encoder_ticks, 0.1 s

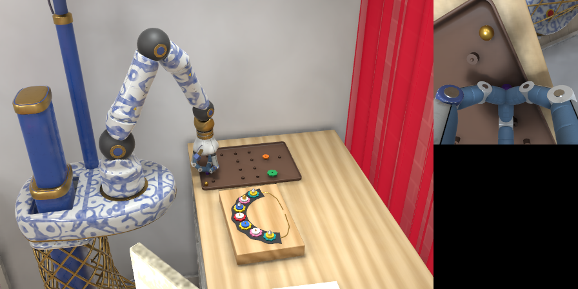R joints -6 20 19 136 -16 25 -87, 350 128 858, 1 1 -100, -58 82 0, 0, tips 0 -7 133, 6 4 133, -7 4 133. Torso joints 521. Base. Camera 245 -1366 1871, 8 85 -52, 99 -12 -4
1979,2279,2270,3594,1868,2333,1063,0,0,-7,133,6,4,133,-7,4,133,521,0,0,2048

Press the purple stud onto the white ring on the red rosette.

1988,2282,2268,3593,1867,2332,1054,0,0,-1,130,-1,0,127,1,-1,127,521,0,0,2048
